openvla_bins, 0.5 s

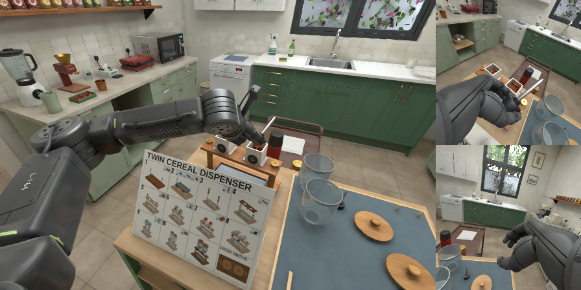R 518 17 316, -21 36 91, 70 -60 40, 27, tips 13 20 104, 20 59 106, 5 59 106, -9 33 56, -18 32 50. L 107 -16 542, 76 47 45, 37 27 -89, 27, tips 15 -18 105, 19 -59 105, 5 -56 105, -9 -36 47, -18 -35 43. Base. Head 25 36. Camera 655, 0 -81 -59

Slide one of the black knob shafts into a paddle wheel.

127 128 128 128 128 128 84 128 128 128 128 128 128 128 128 128 128 128 128 128 128 128 63 127 136 96 71 143 38 128 128 128 128 128 128 128 127 128 128 128 128 128 128 128 128 128 128 128 128
